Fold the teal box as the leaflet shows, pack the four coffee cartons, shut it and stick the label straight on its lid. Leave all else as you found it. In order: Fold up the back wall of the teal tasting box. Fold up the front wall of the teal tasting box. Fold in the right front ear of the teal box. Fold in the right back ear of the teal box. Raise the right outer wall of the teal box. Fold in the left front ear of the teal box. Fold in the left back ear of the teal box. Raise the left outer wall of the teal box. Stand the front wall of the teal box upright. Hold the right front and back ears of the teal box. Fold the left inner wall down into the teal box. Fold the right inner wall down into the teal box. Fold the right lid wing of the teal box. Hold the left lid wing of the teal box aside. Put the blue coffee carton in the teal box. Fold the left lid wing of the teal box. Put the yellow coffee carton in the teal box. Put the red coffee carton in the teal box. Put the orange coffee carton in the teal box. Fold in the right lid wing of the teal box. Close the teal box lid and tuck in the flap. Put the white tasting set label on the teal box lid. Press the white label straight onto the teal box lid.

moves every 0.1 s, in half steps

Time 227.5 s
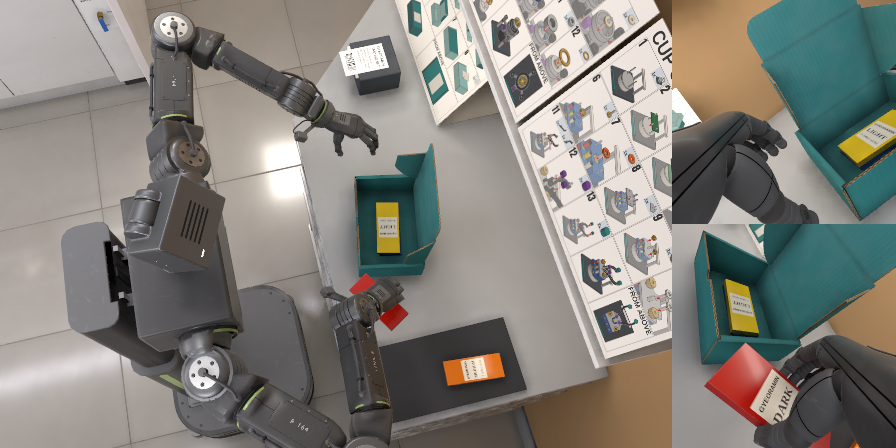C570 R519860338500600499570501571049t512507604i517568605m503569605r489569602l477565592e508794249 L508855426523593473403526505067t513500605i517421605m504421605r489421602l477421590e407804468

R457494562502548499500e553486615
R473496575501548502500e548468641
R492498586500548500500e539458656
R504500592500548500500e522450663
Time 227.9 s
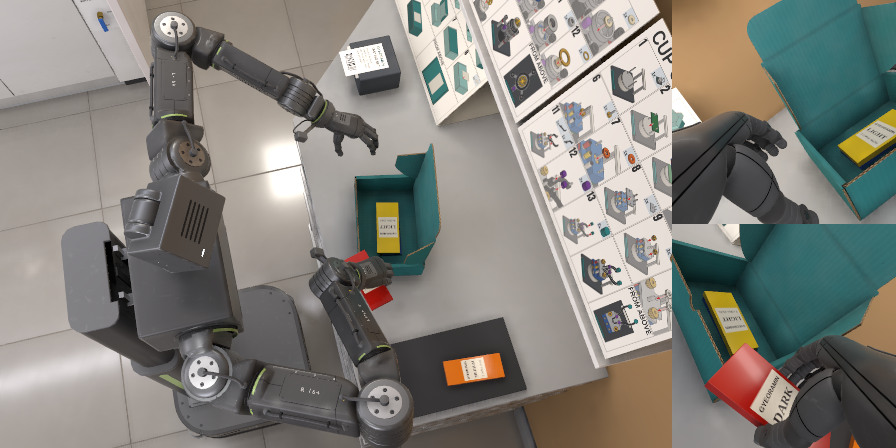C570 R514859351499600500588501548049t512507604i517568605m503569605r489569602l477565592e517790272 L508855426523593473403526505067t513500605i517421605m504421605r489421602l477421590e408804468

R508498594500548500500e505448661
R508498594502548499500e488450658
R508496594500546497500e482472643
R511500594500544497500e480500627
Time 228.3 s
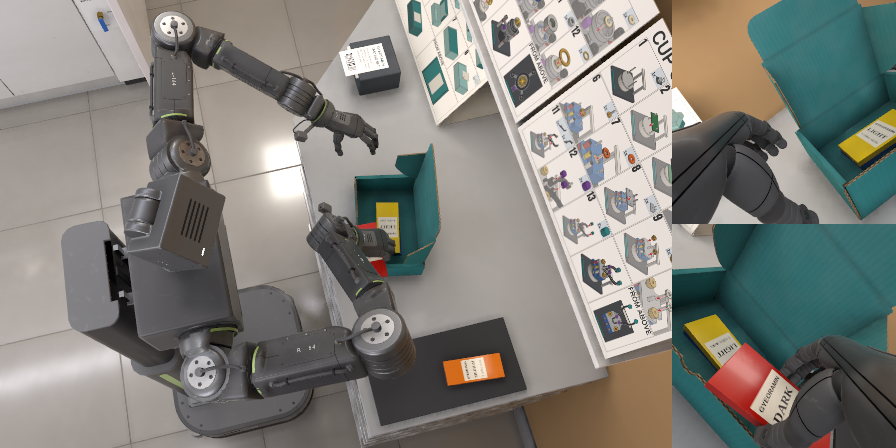C570 R516859370500600499598500518049t512507604i517568605m503569605r489569602l477565592e516781299 L508855427523593473403526505067t513500605i517421605m504421605r489421602l477421590e407804468

R525510594502534499500e482524606
R541526592502524499500e487554587
R553550581e495588564
R552572563e500612543
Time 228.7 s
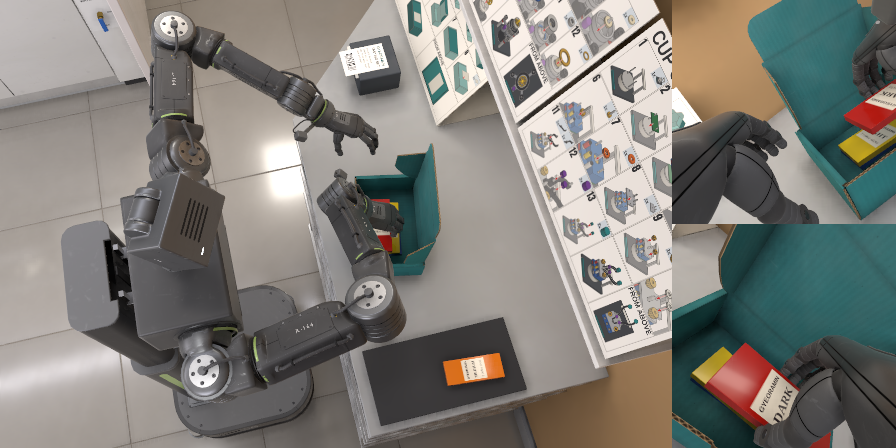C570 R523865386500600499600501503049t512507604i517568605m503569605r489569602l477565592e514789315 L508855427523593473403526505067t513500605i517421605m504421605r489421602l477421590e408804468

R539586536e501614522 Le498500501
R524584515e499600506
R508558501
R502530496
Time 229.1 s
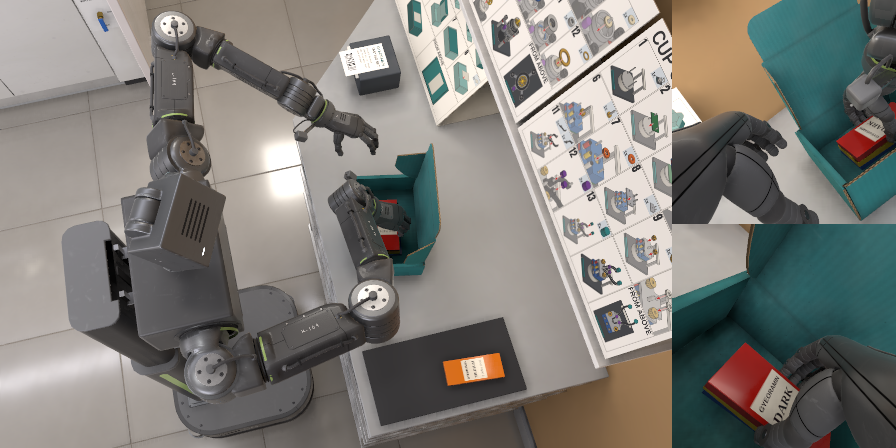C570 R527878390500600499600500503049t512507604i517568605m503569605r489569602l477565592e514806318 L508855426523593473403526505067t513500605i517421605m504421605r489421602l477421590e407804468

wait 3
Rt501511500i500494500m501497500r500499500
Rt500504500i500498500m500499500
Rt500499500i500501500m500501500r500501500l500501500
Rt500499500i500501500l500502500
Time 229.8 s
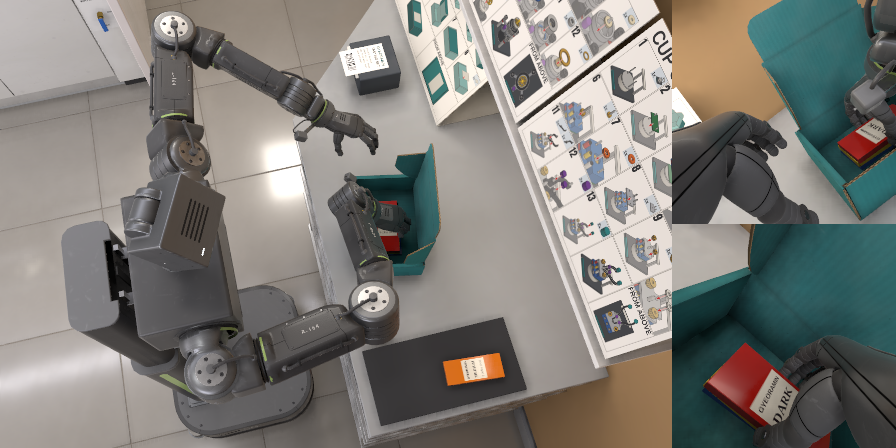C570 R527878390500600500600500504052t512505604i517570605m503570605r489569602l477566592e514807318 L508855426523593473404526505067t513500605i517421605m504421605r489421602l477421590e407804468

Rt500499500i500502500m500502500r500502500l500503500
Rt500498500i500503500m500503500r500503500l500503500
Rt500495500i500506500m500507500r500507500l500506500
Rt500494500i500508500m500508500r500509500l500511498
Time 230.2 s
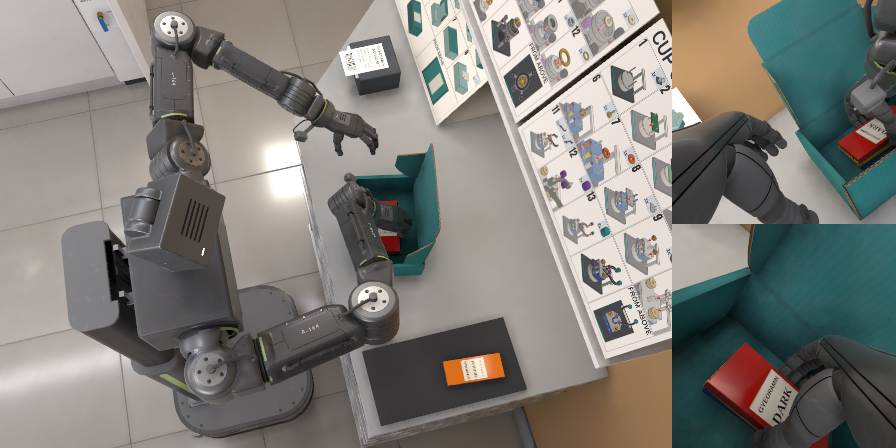C570 R527878390500600500600500504060t512502605i518574606m503575605r489575602l477572592e514807318 L508855426523593473404526505067t513500605i517421605m504421605r489421602l477421590e407804468

Rt500496500
Rt500499500r500503500l500506498
hold
hold
R498492497
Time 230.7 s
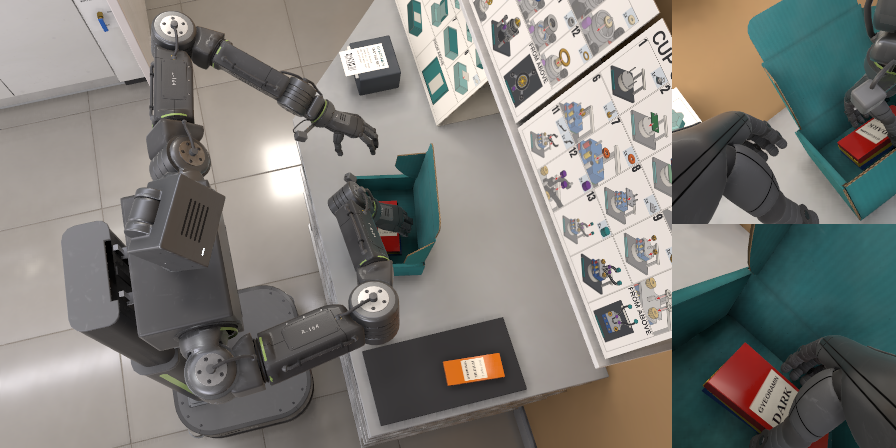C570 R527878389500600500600500504067t512499605i518579606m503579605r489579602l477580590e514807318 L508855426523593473404526505067t513500605i517421605m504421605r489421602l477421590e407804468

R492460493e503460500
R484426485e502420496
R458412464e500392487
R436418441e496382478
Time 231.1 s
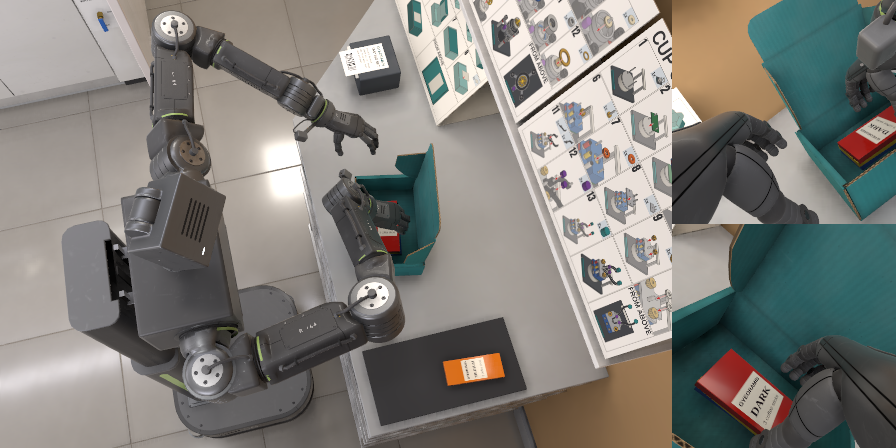C570 R523867386501600500600499504067t512499605i518579606m503579605r489579602l477580590e514796317 L508855427523593473404526505067t513500605i517421605m504421605r489421602l477421590e407804468

R433438420498490501500e492384463
R448458407498480501500e491392447
R469476398498468501500e499418421
R483488393498460501500e505446399
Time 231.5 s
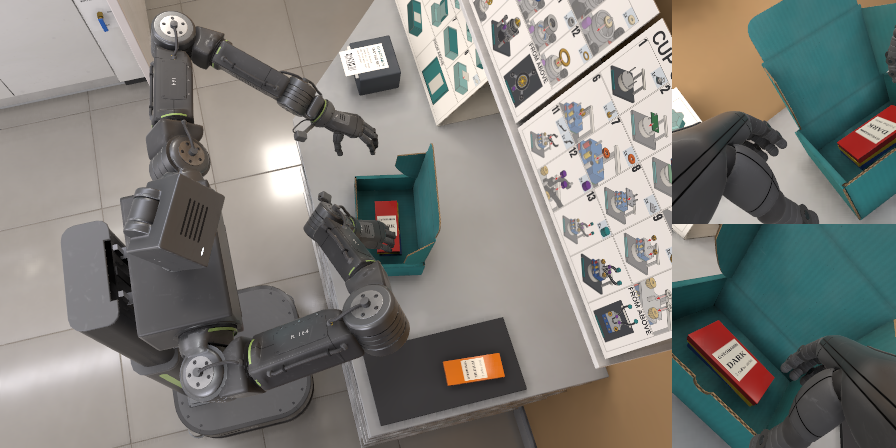C570 R515860371501600501598499517067t512499605i518579606m503579605r489579602l477580590e513778308 L508855426524593473404526505067t513500605i517421605m504421605r489421602l477421590e408804468

R489494391497454502500e507466382
R490496390497452502500e503476370
R491496392498452501500e494482362
R494496395498452501500e488500350
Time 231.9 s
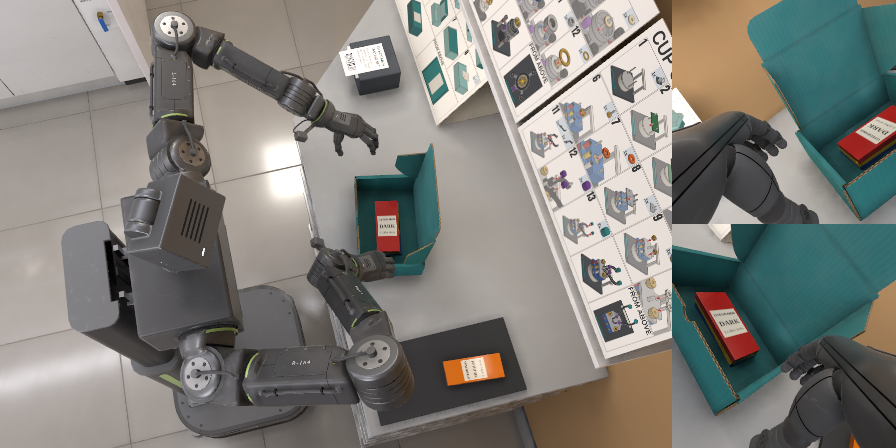C570 R514859352501600500589499545067t512499605i518579606m503579605r489579602l477580590e514773286 L508855426523593473404526505067t513500605i517421605m504421605r489421602l477421590e408804468

R511498407500452503500e479524341
R532500419501452502500e470542343
R553504431500454500500e464546362
R565504437500454500500e459540386
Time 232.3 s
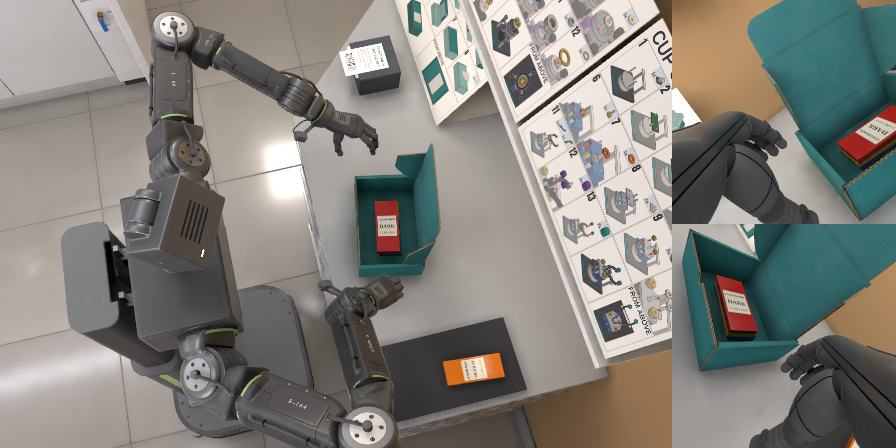C570 R519860339500600500573500568067t512499605i518579606m503579605r489579602l477580590e509778259 L508855426524593473404526505067t513500605i517421605m504421605r489421602l477421590e407804468

R570506440498452501500e460530410
R571504442500452500500e463518430
R571502442500452500500e471508454
R573504443500452497500e479512466
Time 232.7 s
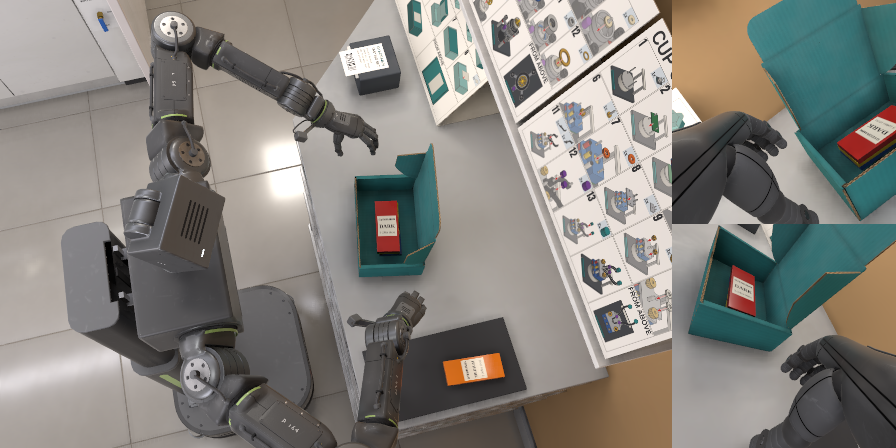C570 R532861328499600499550501586067t512499605i518579606m503579605r489579602l477580590e503782245 L508855426523593473404526505067t513500605i517421605m504421605r489421602l477421590e407804468

R577506443500452497500e487536470
R583510443500452497500e496570471
R590520440502452499500e506586485
R598530437502452499500
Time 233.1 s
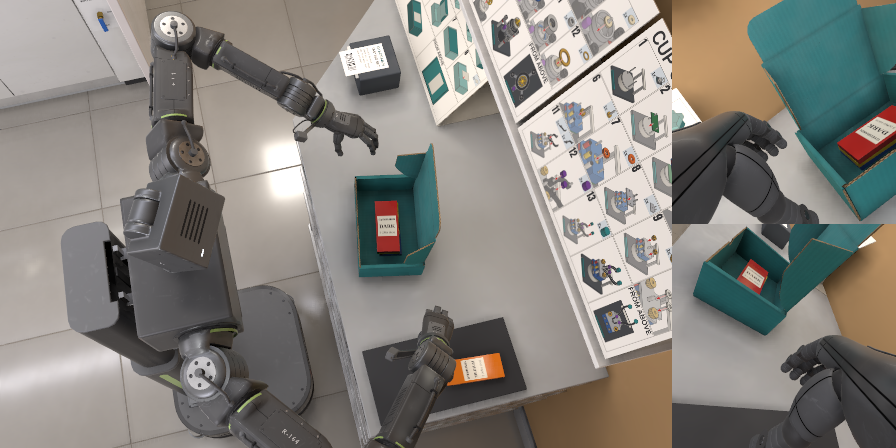C570 R547863318500600499524501597067t512499605i518579606m503579605r489579602l477580590e501791241 L508855426524593473404526505067t513500605i517421605m504421605r489421602l477421590e408804468

R602536436502452499500
R603538438502450499500
R606538438502450499500
R600536443502454499500
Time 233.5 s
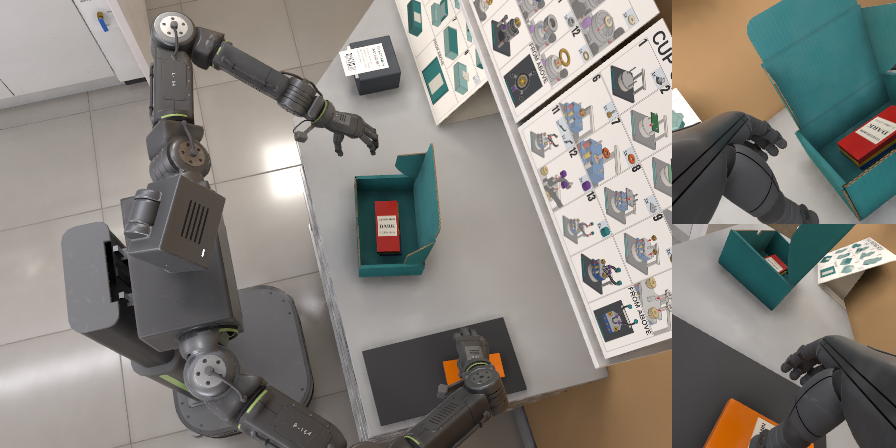C570 R566870307499600500495500600067t512499605i518579606m503579605r489579602l477580590e507803248 L508855426523593473403526505067t513500605i517421605m504421605r489421602l477421590e407804468

R568526461500468497500
hold
hold
hold
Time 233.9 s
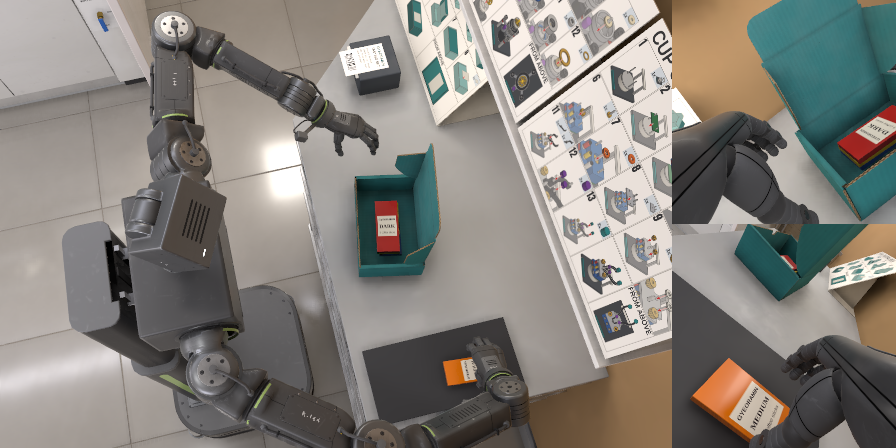C570 R572873304500600501484499599067t512499605i518579606m503579605r489579602l477580590e512809257 L508855426523593473404526505067t513500605i517421605m504421605r489421602l477421590e407803468

hold
hold
hold
hold
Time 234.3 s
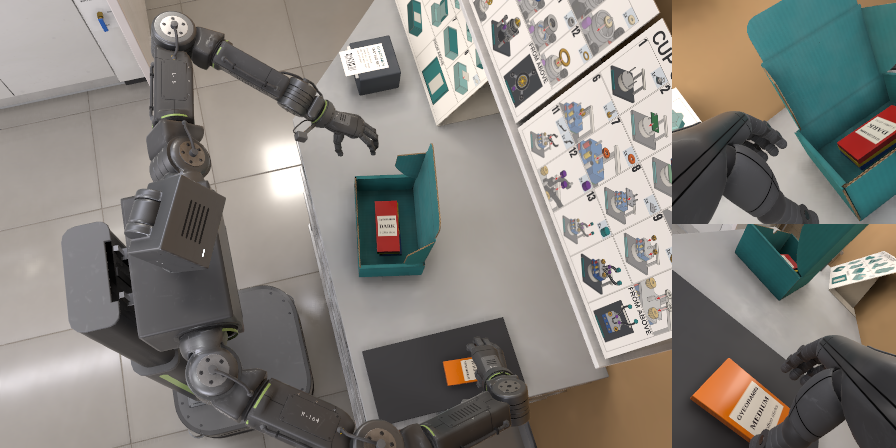C570 R573873304500600500484500599067t512499605i518579606m503579605r489579602l477580590e512809257 L508855426523593473403526505067t513500605i517421605m504421605r489421602l477421590e407804468

R498498501
hold
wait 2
R496522498
R495544496500502500500
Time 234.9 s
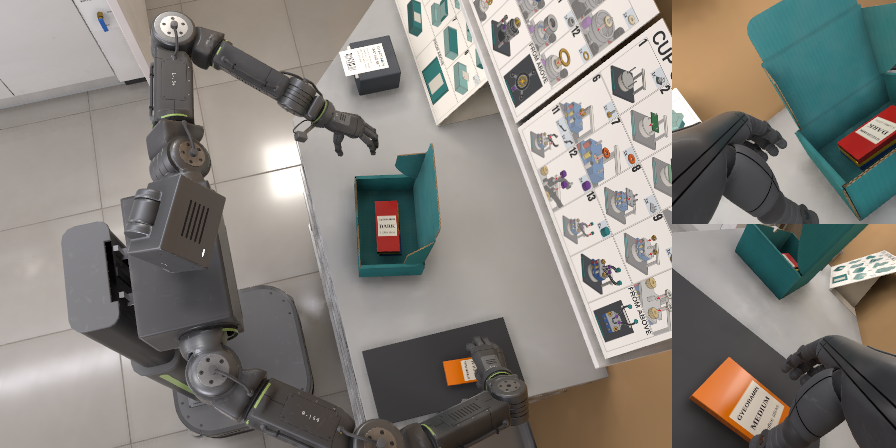C570 R573875304500600500484500599067t512499605i518579606m503579605r489579602l477580590e512809257 L508855426523593473404526505067t513500605i517421605m504421605r489421602l477421590e407804468

R495556496e505526516
R496550498
R496532498
hold
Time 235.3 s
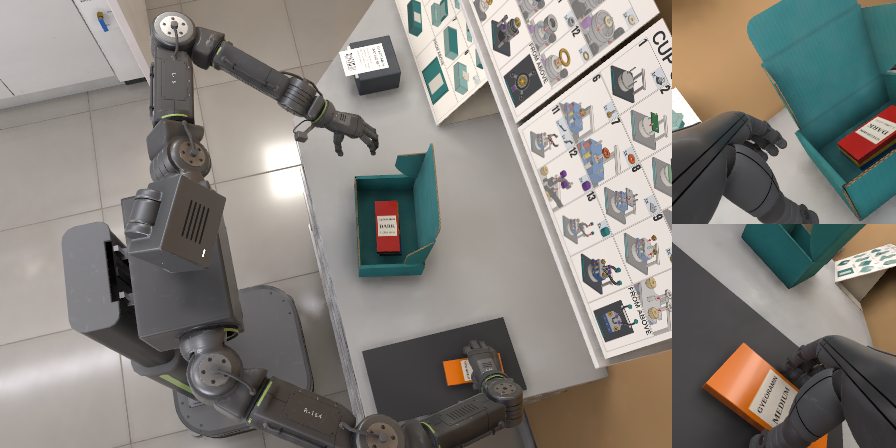C570 R572882304500600500485500599067t512499605i518579606m503579605r489579602l477580590e513813259 L508855426523593473403526505067t513500605i517421605m504421605r489421602l477421590e407804468

hold
hold
Rt500505500i500495500m500494500r500494500l500489502
Rt500511500i500490500m500489500r500488500
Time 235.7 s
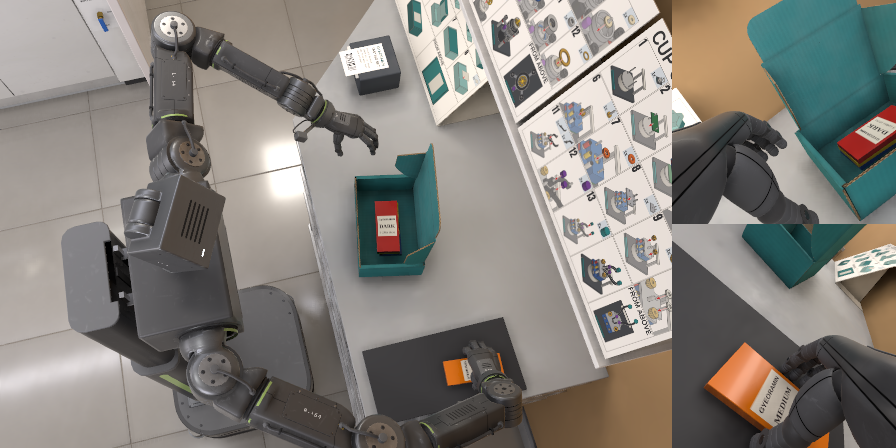C570 R572883304500600500485500599062t512502605i517576606m503577605r489576602l477574591e513813259 L508855426523593473404526505067t513500605i517421605m504421605r489421602l477421590e407804468

Rt500511500i500489500m500488500r500488500l500491501
Rt500510500i500490500m500489500r500495500l500495500
Rt500504500i500500499m500501500r500499500l499500500
R499500498t500510500i500499500m500501500r500499500l500501500
Rt500516499i500496500m500500499r500498500
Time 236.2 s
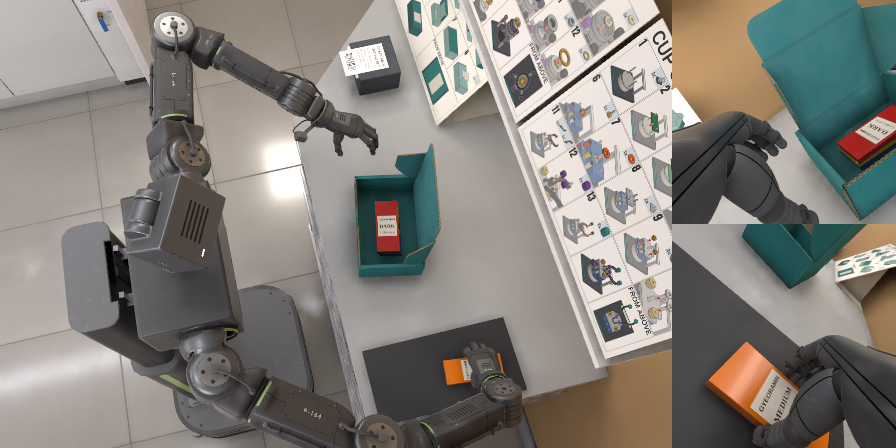C570 R572883304500600500485500599051t513507605i517570605m503570605r489570602l477568592e512813259 L508855426523593473404526505067t513500605i517421605m504421605r489421602l477421590e407804468

Ri500494500
Rt500515498i500491499m500495499l500498500
hold
R499480498
R499444498
